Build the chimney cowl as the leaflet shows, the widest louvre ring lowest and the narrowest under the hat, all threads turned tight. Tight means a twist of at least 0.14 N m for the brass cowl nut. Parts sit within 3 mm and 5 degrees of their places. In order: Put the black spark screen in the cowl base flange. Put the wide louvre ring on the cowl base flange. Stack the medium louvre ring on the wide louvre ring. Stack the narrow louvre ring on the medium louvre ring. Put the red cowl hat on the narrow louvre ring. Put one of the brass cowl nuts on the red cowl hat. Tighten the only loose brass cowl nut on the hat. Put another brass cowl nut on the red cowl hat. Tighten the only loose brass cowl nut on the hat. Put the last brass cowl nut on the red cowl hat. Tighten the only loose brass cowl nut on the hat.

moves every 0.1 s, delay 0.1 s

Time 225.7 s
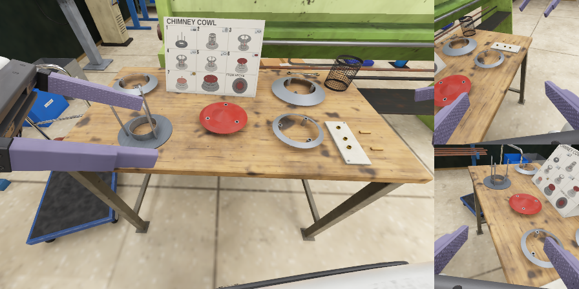C550 R590551310425554538546502589128e631568233 L473547297579552531541492409128e387576256

hold
R501503503500501500500
R503507507500504500500
R507514514500507501500
R510522522500511501500
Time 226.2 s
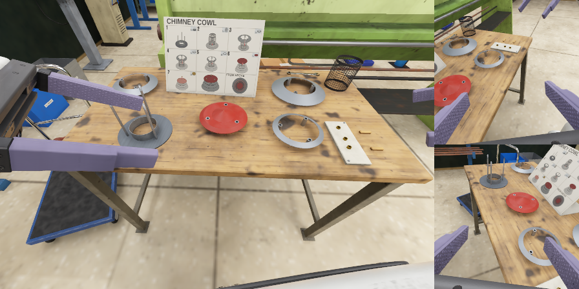C550 R592554313427554542551502586128e630570232 L473547297579552531541492409128e387576256

R511527531501514501500
R511529536501516502500
R511529538502517502500
R511528540502517501500
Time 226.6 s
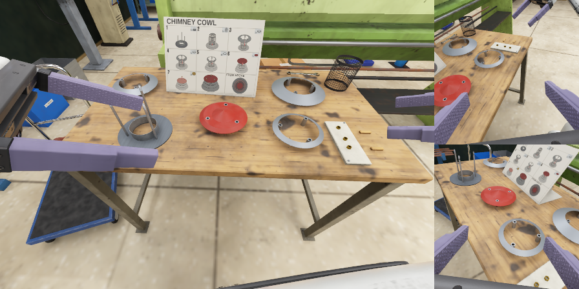C550 R597567328437551558569503572128e627576229 L473547297579552531541492409128e387576256

R509525540502516501500
R508521539502515501500
R506515532501513501500
R505509521501509501500
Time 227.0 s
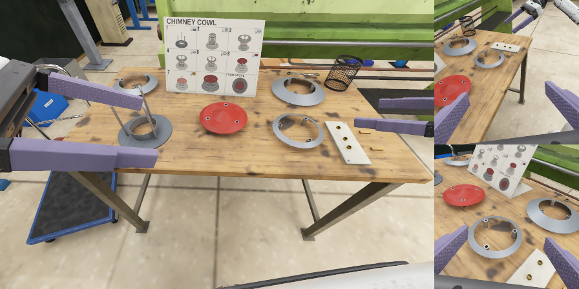C550 R600576345450549571583503556128e625579231 L473547297579552531541492409128e387576256

R503504511501505500500
R501501504
hold
hold
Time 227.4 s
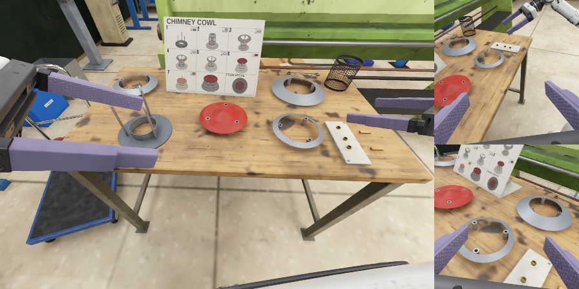C550 R600577348454549574585503552128e625579231 L473547297579552531541492409128e387576256

hold
B504500499
B515500496
B529500491
B541499487
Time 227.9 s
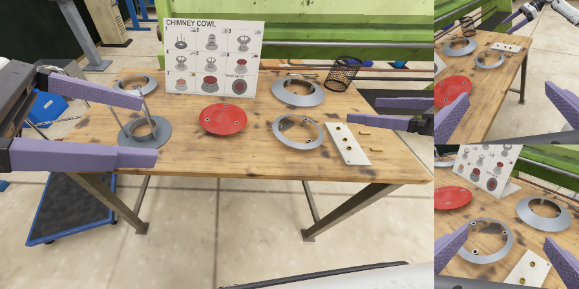C549 R600577348454548574585502552128e625579233 L473546297579552532541493409128e387576260

B551499485
B557499483
B559499482
B556499483
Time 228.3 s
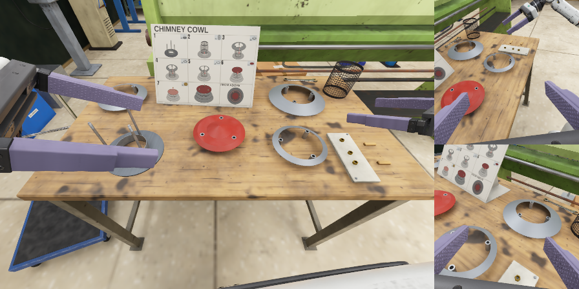C550 R601577347454549574585502552128e625579233 L473547297579552532541492409128e387576260

B550500485
B541500487
B529500491
B515499495
